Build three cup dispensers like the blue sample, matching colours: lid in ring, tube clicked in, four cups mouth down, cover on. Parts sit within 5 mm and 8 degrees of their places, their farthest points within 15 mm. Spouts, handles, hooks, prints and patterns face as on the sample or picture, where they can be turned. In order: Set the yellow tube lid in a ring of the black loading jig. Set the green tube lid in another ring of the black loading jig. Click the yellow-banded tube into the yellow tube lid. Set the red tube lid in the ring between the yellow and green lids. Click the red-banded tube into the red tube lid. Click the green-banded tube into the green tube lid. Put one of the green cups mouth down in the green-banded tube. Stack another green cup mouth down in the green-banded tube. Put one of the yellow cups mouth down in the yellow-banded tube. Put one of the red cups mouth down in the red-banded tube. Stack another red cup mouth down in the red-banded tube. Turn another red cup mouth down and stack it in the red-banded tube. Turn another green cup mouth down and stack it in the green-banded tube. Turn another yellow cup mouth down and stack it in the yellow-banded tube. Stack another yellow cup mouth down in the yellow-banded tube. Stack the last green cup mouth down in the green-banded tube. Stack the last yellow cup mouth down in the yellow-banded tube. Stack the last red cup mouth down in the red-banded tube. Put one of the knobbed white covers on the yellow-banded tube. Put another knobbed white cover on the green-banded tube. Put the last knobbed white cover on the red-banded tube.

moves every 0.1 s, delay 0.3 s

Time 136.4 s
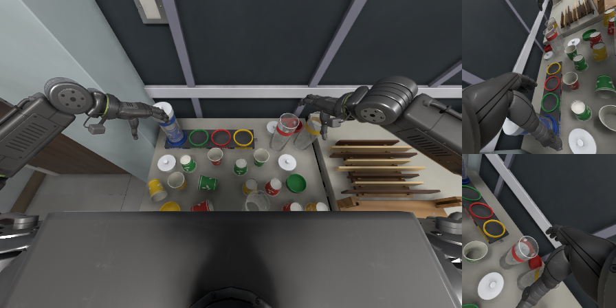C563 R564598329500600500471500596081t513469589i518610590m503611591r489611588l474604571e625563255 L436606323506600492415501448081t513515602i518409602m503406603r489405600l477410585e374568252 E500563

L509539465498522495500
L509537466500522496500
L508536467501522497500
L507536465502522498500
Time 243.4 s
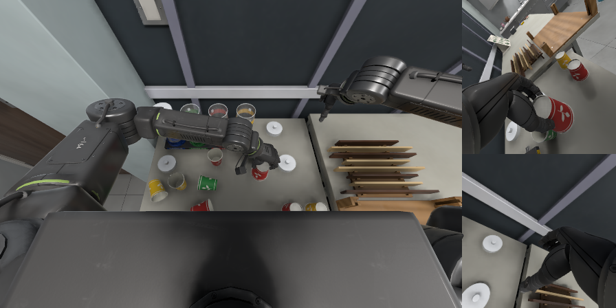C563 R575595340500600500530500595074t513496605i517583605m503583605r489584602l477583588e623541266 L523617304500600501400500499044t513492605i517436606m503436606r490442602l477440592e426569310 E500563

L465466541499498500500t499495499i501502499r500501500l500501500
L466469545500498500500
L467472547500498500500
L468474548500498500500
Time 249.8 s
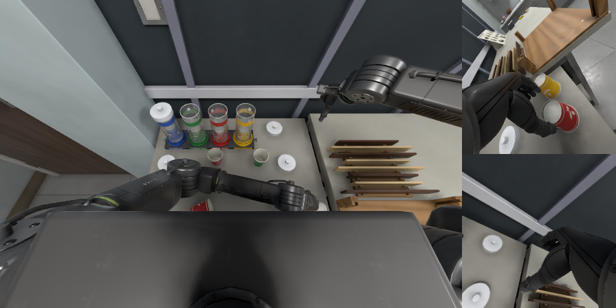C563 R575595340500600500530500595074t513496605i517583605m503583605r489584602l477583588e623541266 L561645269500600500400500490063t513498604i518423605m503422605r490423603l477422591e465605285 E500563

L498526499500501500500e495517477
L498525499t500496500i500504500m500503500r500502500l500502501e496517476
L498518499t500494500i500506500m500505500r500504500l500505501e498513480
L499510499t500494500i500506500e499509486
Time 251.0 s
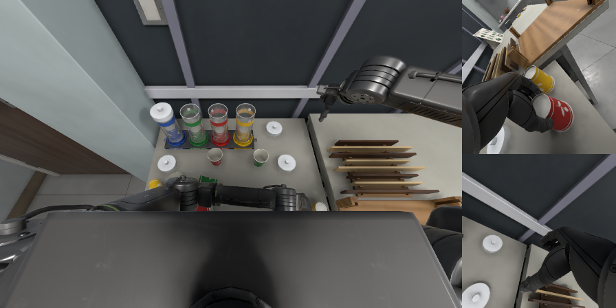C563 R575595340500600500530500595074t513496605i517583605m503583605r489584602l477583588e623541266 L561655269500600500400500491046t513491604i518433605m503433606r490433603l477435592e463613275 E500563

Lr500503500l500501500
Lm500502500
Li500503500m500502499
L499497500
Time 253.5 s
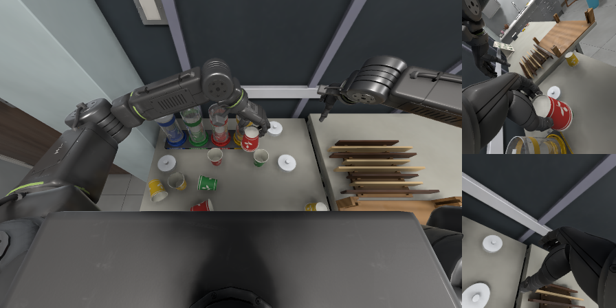C563 R575595340500600500530500595074t513496605i517583605m503583605r489584602l477583588e623541266 L511597327501600500401501510043t513489604i518434606m503433605r490438603l477437592e420570307 E500563

L460488550500504500500e490468502
L460490551500503500500e496471503
L461493549501503500500e502473505
L468502539501503500500e505480505
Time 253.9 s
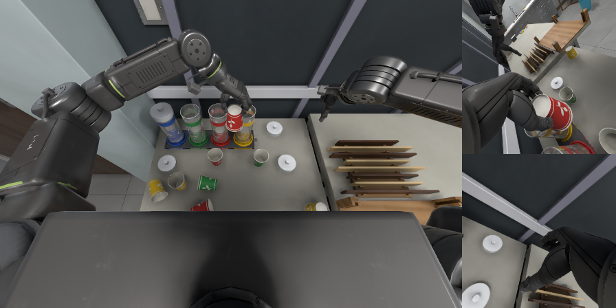C563 R575595340500600500530500595074t513496605i517583605m503583605r489584602l477583588e623541266 L499593342501600499401501515043t513489604i518434606m503433605r490438603l477437592e415560308 E500563

L477511527501504500500e507490504
L487512514e506496503
Le504498502
hold
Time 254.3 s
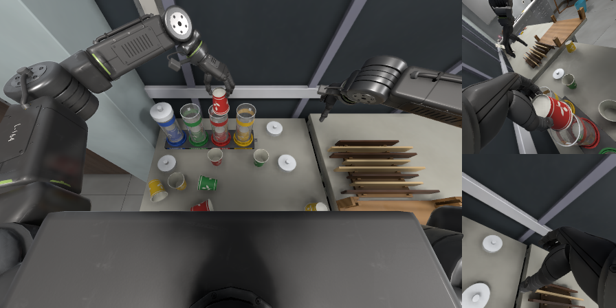C563 R575595340500600500530500595074t513496605i517583605m503583605r489584602l477583588e623541266 L488593357501600499402501519043t513489604i518434606m503433605r490438603l477437592e416552309 E500563

hold
hold
L500507499499500502500
L501516499498500503500
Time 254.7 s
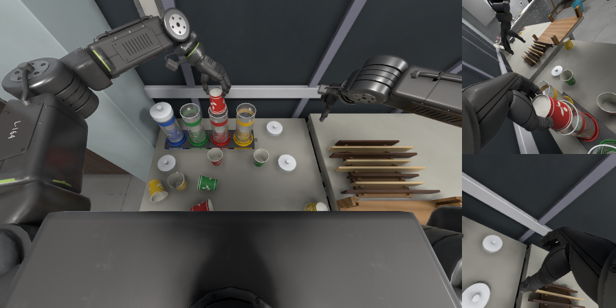C563 R575594340500600500530500595074t513496605i517583605m503583605r489584602l477583588e623541266 L487595359501600500402501520043t513489604i518434606m503433605r490438603l477437592e416551310 E500563

L501528498
L500536498t500497500i500501500m500501500
L499538498500500501500t500499500m500501500
L498534499t500501500i500499500m500499500r500499500l500499500
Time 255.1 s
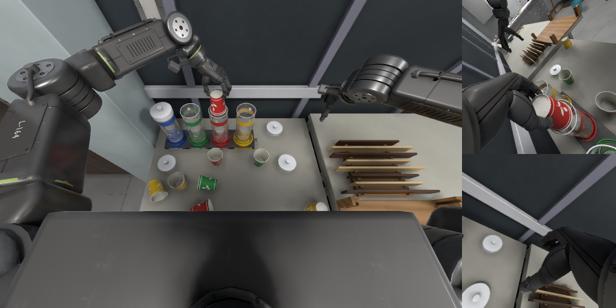C563 R575594340500600500530500595074t513496605i517583605m503583605r489584602l477583588e623541266 L487601359498600498402499520043t513489604i518434606m503433605r490438603l477437592e418553310 E500563

L499523499t500502500m500498500r500498500l500498500
Lt500502500i500498500m500497500r500497500l500497500
Lt500503500i500497500m500497500r500497500l500497500
Lt500505500i500493500m500494500r500493500l500493500
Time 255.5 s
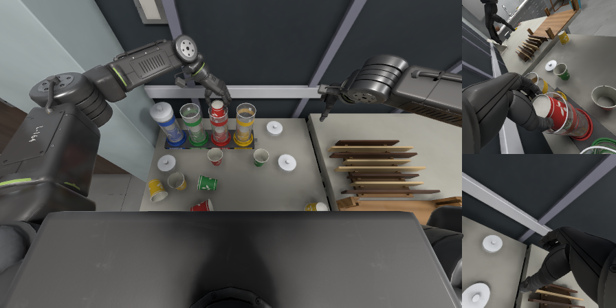C563 R575594340500600500530500595074t513496605i517583605m503583605r489584602l477583588e623541265 L487612358498600498402498520046t512490604i518433606m503431605r490437603l477435592e419559310 E500563

Lt500506500i500493500r500488500l500491500
hold
hold
Ll500498499
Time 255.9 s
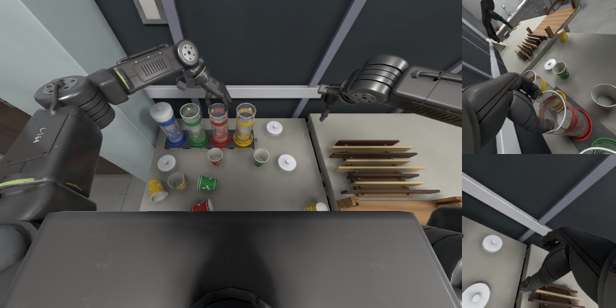C563 R575594340500600500530500595074t513496605i517583605m503583605r489584602l477583588e623541266 L487612359498600498402498520057t512495605i518426606m503426605r490428603l477426592e419560310 E500563

L499498497
L499495492501499499500
L499493484501497499500t500503500i500497500m500497500r500497500l500497499
L499499468501495499500t500508500i500491500m500491500r500492500l500494498e474498488
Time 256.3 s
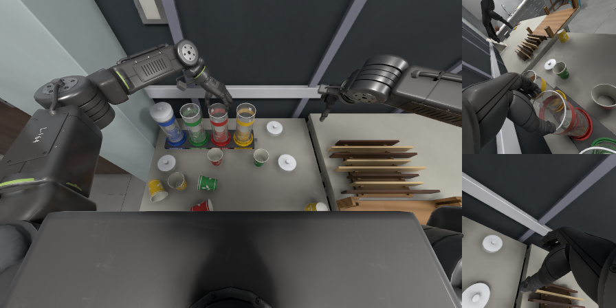C563 R575594340500600500530500595074t513496605i517583605m503583605r489584602l477583588e623541266 L487612358498600498402498520060t512497605i518425606m503425605r490424603l477424591e419560310 E500563

L498508454501493499500t500510500m500489500r500490500l500493497e466498483
L495518447501493499500i500493499l500494497
L493527448500494499500
L490538455500495499500
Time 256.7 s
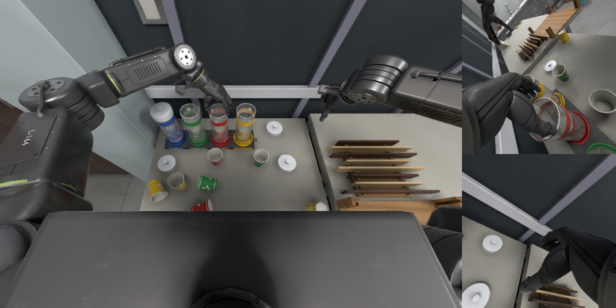C563 R575595340500600500530500595074t513496605i517583605m503583605r489584602l477583588e623541265 L487612350498600499401498515074t512504605i518417606m503418605r490417603l477418589e411559306 E500563

L489547463500496499500
L489552471500497499500
L490554476500497500500
L492548484500497500500e500520492
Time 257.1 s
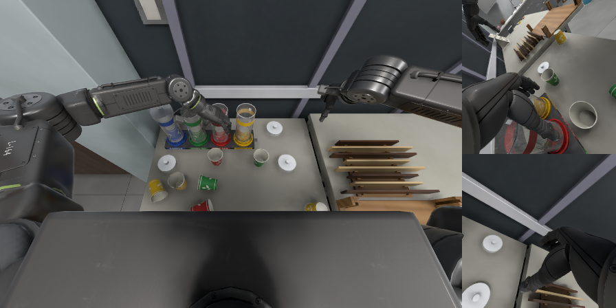C563 R575595340500600500530500595074t513496605i517583605m503583605r489584602l477583588e623541266 L484627333499600500400499508081t512508604i518414605m503414605r490414603l477417588e401564299 E500563

L495540490e503516496
L498524496
L499512498
hold
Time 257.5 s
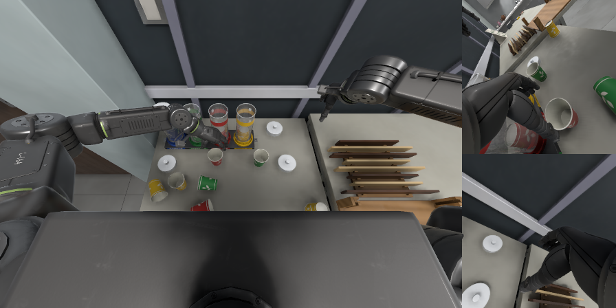C563 R575595340500600500530500595074t513496605i517583605m503583605r489584602l477583588e623541266 L481643328499600500400499505081t512508604i518414605m503414605r490414603l477417588e400571295 E500563

hold
hold
L500508499500499500500
L500517499
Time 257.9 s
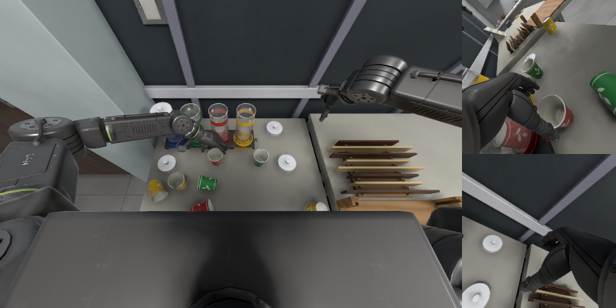C563 R575595340500600500530500595074t513496605i517583605m503583605r489584602l477583588e623541266 L481645327499600500400499505081t512508604i518414605m503414605r490414603l477417588e400572295 E500563

L501524499
L500524499t500496500i500505500m501503500r500501499l499503502
L500517499501500499500t500494500i500507500m501506500r500503499l500505502
L500509499t500494500i500507500r500504500
L500503499t500495500i500507500m500506500r500505500
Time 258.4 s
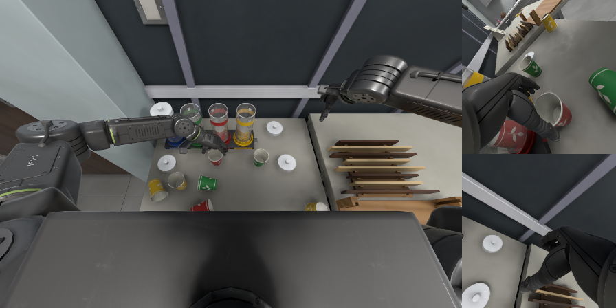C563 R575595340500600500530500595074t513496605i517583605m503583605r489584602l477583588e623541266 L481651328499600500400499504081t512507604i518414605m503414605r490414603l477417588e402576295 E500563

L500501499500500500500t500494500i500507500m500505500r500506500l500505502
Lt500494500i500507500m500505500l500509501
Lt500499500i500501500m500505500r500505500
Lm500505500r500505500
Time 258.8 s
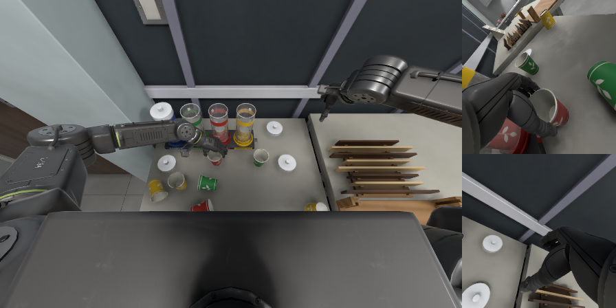C563 R575595340500600500530500595074t513496605i517583605m503583605r489584602l477583588e623541266 L482654328500600500400500504064t512500604i518424605m504422605r490420602l477423591e403578294 E500563

Lm500505500r500505500l499504500
Lt500495500i500503500m499500500r500507500l500499500
Lt500491501i500505501m500499500l500498500
hold
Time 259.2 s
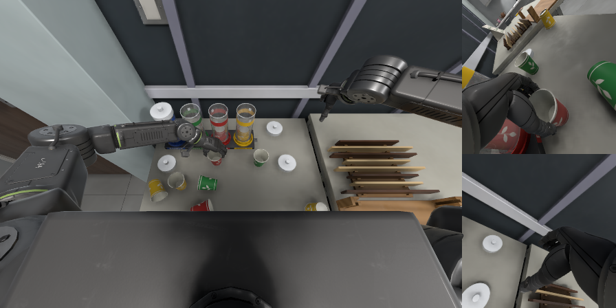C563 R575595340500600500530500595074t513496605i517583605m503583605r489584602l477583588e623541266 L482655328500600500400500504062t512500604i518425605m504426605r490425602l477431591e403578294 E500563

Lm500502500r500501500l500499500
hold
R499499499500500501500t500502500i500496500m500497500r500498500 L499498499500500499500i499505500l500501500
R498496497498502504500t500504500i500494500m500495500r500496500l500498501 L499493499501500495500t500494500m500501500
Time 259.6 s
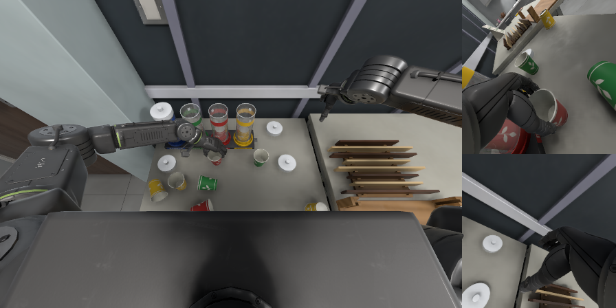C563 R575595340500600500530500595074t513496605i517583605m503583605r489584602l477583588e623541266 L482654328500600500400500504059t513498605i518426606m503425605r490429602l477430592e403578294 E500563

R496493495495504508500t500504500m500495500r500496500 L499488498501501489500
R493497493492506513500i500499500m501500500r500496500l500498501 L502483497501501483500
R491503491490508516500t500505500i500497500m500499500r500497500l500497502 L506480495502502479500
R490509490489509518500t500501500i501500500m500499500l500499500 L512479493502502477500
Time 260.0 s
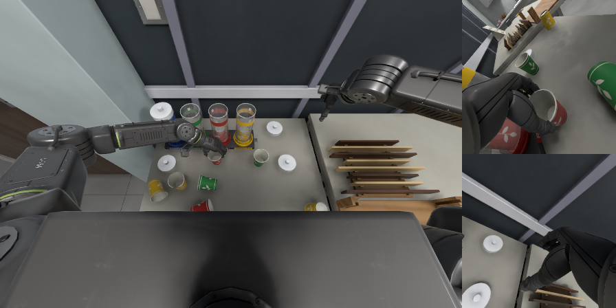C563 R574594340496600497532504595066t513499605i517578605m503579605r489581602l477582589e623541265 L482653327505600501400505504058t513497605i517427605m503426605r490429602l477431592e401578293 E500563

R490511489489509518500t500503500i500497500m500498500l500498501 L517479491502502476500
R489513489489509518500t500499500i500501500 L520480489502502476500
R489514489489509518500 L520480489502502476500e502522482
R489515490488509519500 L519480489502502476500
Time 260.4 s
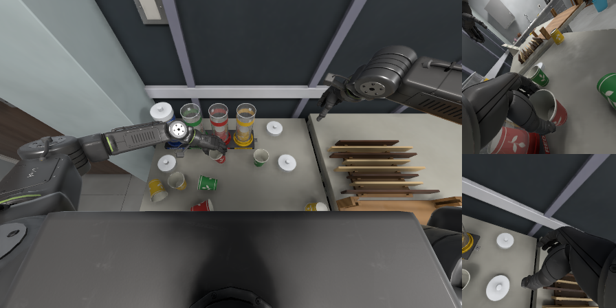C563 R571595337478597488538520590063t513502605i518576605m503578605r490578602l477578590e624542265 L485646326527596502404527507057t513496605i517427605m503426605r490429602l477431592e398583286 E500563

R488515490488509519500 L518480489502502476500
R488516490489509519500 L518480489502502476500
R487517490489509518500 L517480489502502476500
R487518490489509518500e499505501 L517479490502502476500
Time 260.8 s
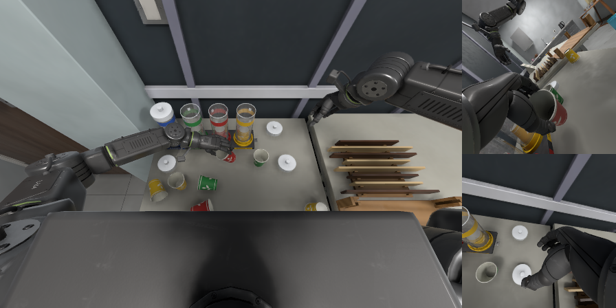C563 R566600333455587479541541582063t513501605i517577605m504577605r490578602l477579590e624544264 L493639323553585503416553510057t512496605i517427605m503426605r490429602l477431592e398591279 E500563

R486520490489509518500e499504503 L517478490501502476500e521529481
R485521490489509518500 L517478491501503476500e527533479
R484522490489509518500 L516478491502503476500e533534477
R484521490488509519500 L515478492502502476500e535531479
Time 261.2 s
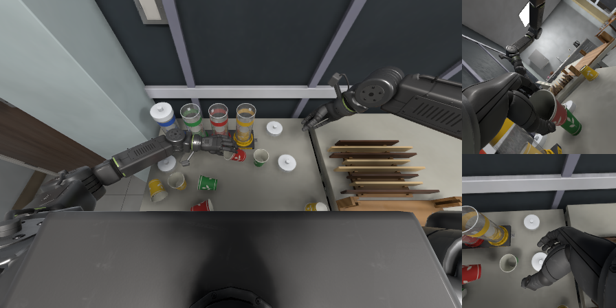C563 R561606330434571474537561570063t513501605i517577605m504577605r490578602l477579590e624546264 L500631319575566503434574513057t512496605i517428605m503426605r490430602l477431592e403600273 E500563

R484520490488509519500 L515479493502502477500e537527482
R484518490489509518500 L513484494501502479500t499495500i501503500m500501500e535523486
R484517490489509518500 L510489495501501483500e529516491
R484516489489509518500 L505494497e518509495
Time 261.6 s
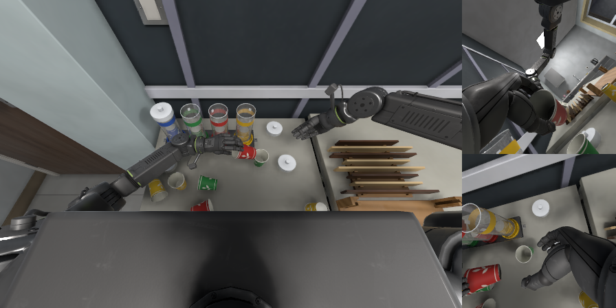C563 R555614327418550473529577557063t513501605i517577605m504577605r490578602l477579590e624549265 L506623317591542501458589516057t512496605i517428605m503426605r490430602l477431592e414611265 E500563

R483515488489509518500 L502497498501500495500e509503499
R483513488489509518500
R483512488489509518500 L499499499
R484511488489509518500
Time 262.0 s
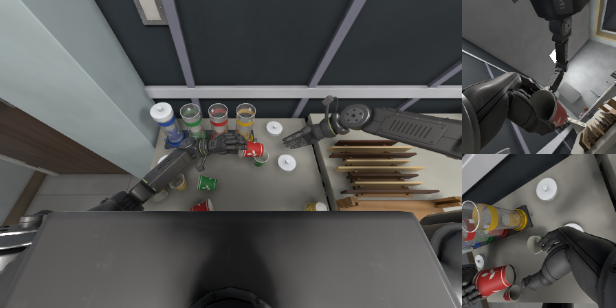C563 R549619324406527478515589543063t513501605i517577605m504577605r490578602l477579590e623553266 L509619315597525500475595518056t511496604i518428605m503426605r490430602l477431592e421616262 E500563

R483511488488509518500
R483510487488509519500
R483509488489509518500e497525494
R482505490490508516500e497526492 Lt501496500i499503500
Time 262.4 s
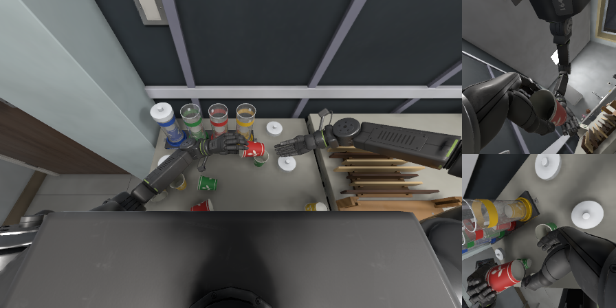C563 R543623320401502486498596529063t513501605i517577605m504577605r490578602l477579590e622559266 L509619315597524500476595518056t511496604i518428605m503426605r490430602l477431592e422616262 E500563

R482502492492507513500e496524493
R487500495
hold
hold
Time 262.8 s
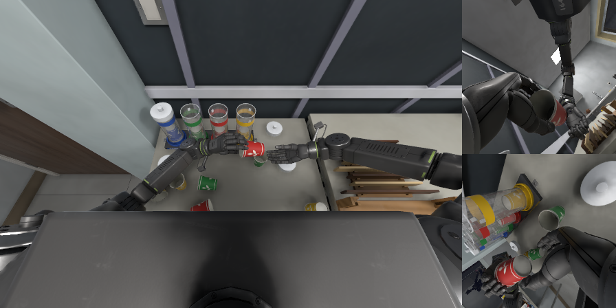C563 R536625317402479499479596517063t513501605i517577605m504577605r490578602l477579590e621567264 L509619316597524500476595518056t512496604i518428605m503426605r490430602l477431592e421616263 E500563

hold
R492496502500498499500
R484492505500495498500e495504510
R477490505501495498500e493507511
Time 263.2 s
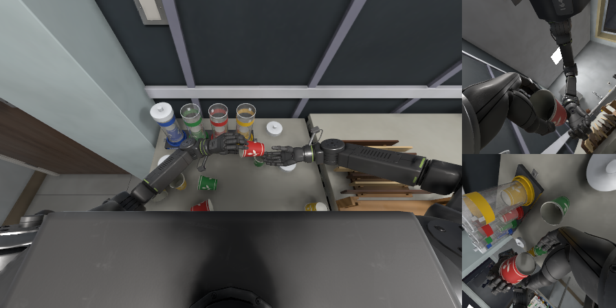C563 R535625316403476500476596515063t513501605i517577605m504577605r490578602l477579590e621569264 L509619316597524500476595518056t512496604i518428605m503426605r490430602l477431592e422616263 E500563

R476492502t500502500i500496500m500497500r500498500l500497501e494509507
R482494500t500504500i500494500m500495500r500495500l500495501e496507504
R489497499i500494500m500495500l500496501e497506502
Rt500504500i500494500m500495500r500495500l500494501
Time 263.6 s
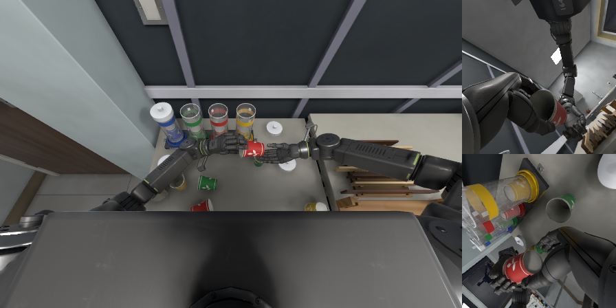C563 R528622318403478496477596515061t513502605i517575605m504576605r490577602l477577591e619571266 L509619315597524500476595518056t512496604i518428605m503426605r490430602l477431592e422616262 E500563

Rt500504500i500494500m500495500r500495500l500494500
Rt500504500i500494500m500495500r500495500
Rt500504500i500495500m500495500r500495500l500496500
Rt500504500i501500500m500495500r500495500l500495500
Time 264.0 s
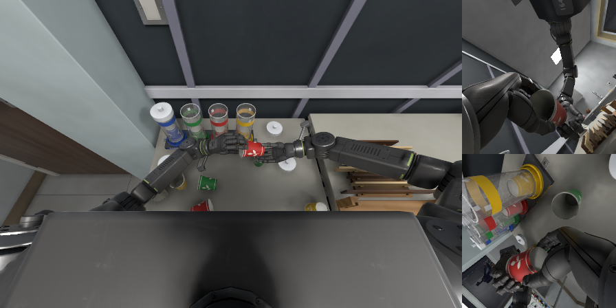C563 R526622318403478496477596515049t513507605i517568605m504569605r490570602l477569592e618572267 L509619315597524500476595518056t512496604i518428605m503426605r490430602l477431592e421616263 E500563

Rt500504500i500501500m500495500r500495500l500494500
Rt500504500m499500500r500495500
Rt500502499i500498500m500499499r500495500
Rt500504499i500497500m500498499
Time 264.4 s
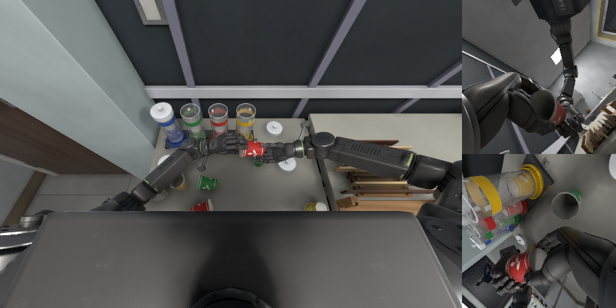C563 R526622318403478496477596515044t513510605i518567605m504566606r490564602l477563592e618572267 L509619315597524500476595518056t512496604i518427605m503426605r490430602l477431592e422616263 E500563

Ri500496500m500496499
Rt500505500r500499500l500499500
Rm500496500r500499500 Lt501497500i500503500
Lt500499500i500501500
L498499499t500501500i500499500m500499500r500499500
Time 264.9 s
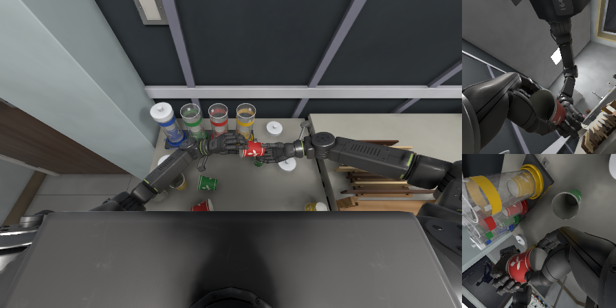C563 R526622318403478496477596515042t513511604i518565605m503566606r490560602l477562592e618572267 L509619315597524500476595518056t513496604i518427605m503426605r490430602l477431592e422616263 E500563

Lt500502500i500498500m500498500r500498500l500498500
L497499499t500502500i500498500m500497500r500497500l500497500
Lt500503500i500498500m500497500r500497500l500497500
L496499499t500506500i500494500m500494500r500493500l500493499
L488496499499499502500t500510500i500492501m500490500r500489500l500486495
L478494499498498504500i500492500r500490500
